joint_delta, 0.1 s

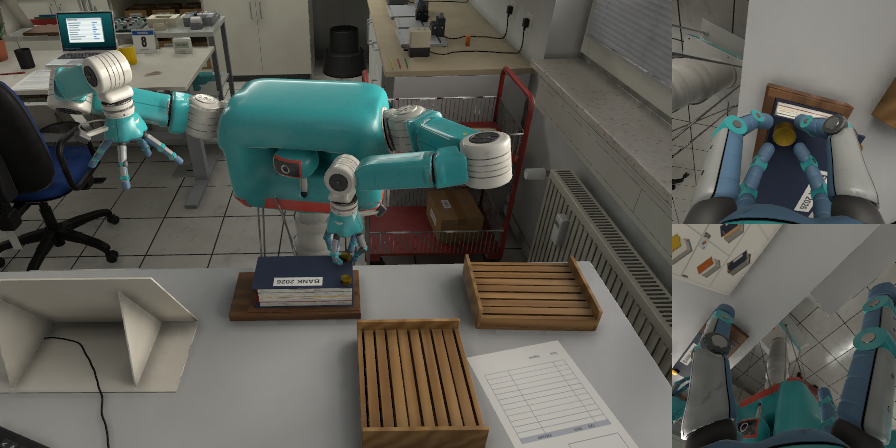R joints 101 84 -56 115 -57 109 51, 357 -302 1063, -1 2 -100, -98 -19 1, 126, tips 0 -72 124, 96 0 109, 0 72 124, -96 0 109. L joints 97 57 -83 135 -86 78 168, 320 153 846, 1 0 -100, 33 94 1, 36, tips 0 24 123, 25 0 123, 0 -25 123, -25 0 123. Torso joints 320. Base. Camera 1230 325 1583, -80 -17 -57, -19 98 -2

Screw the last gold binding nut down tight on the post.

R495501498504497495499500t500501500i500500500m500500500r501500500 L499500491500495493470491t500496500i496500500m500504500r504500500 T503 B500500500
